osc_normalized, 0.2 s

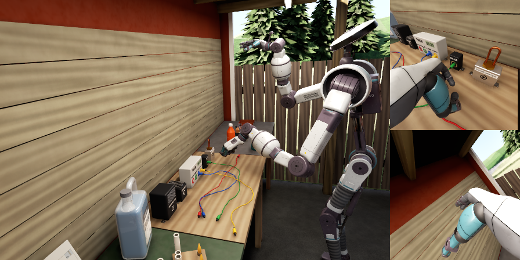R 746 -81 1610, 80 56 -20, 60 -76 25, 119, tips 21 -14 152, 30 130 154, 6 130 155. L 717 260 874, 41 -24 -88, -38 -92 7, 10, tips 24 -37 133, 26 -80 136, 9 -54 93. Base. Camera -205 1795 1599, 59 -76 -28, -80 -60 -7

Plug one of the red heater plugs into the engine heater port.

[0.000, 0.000, 0.000, 0.000, 0.000, 0.000, -1.00, 0.000, 0.000, 0.000, 0.000, 0.000, 0.000, 0.000, 0.000, 0.000, -0.032, -0.128, -0.003, 0.012, -0.010, -0.223, 0.83, 0.000, 0.000, 0.000, 0.000, 0.000, 0.000, 0.000, 0.000, 0.000, 0.000, 0.000, 0.000]
